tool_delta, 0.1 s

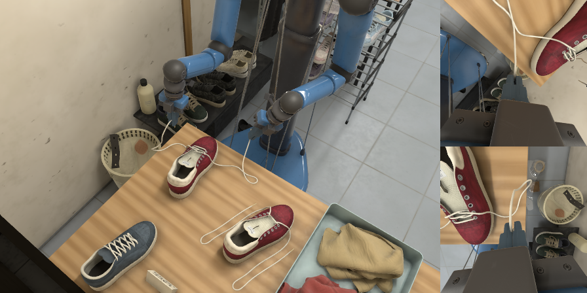R -155 1089 907, -9 99 -14, -90 -2 44, 5. L 140 1125 873, -51 86 4, -86 -51 -3, 2. Base. Camera 2039, 1 81 59, 100 -2 0

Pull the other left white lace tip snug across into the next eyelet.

R499486545502490501495 L496499505498499495498 B500500500
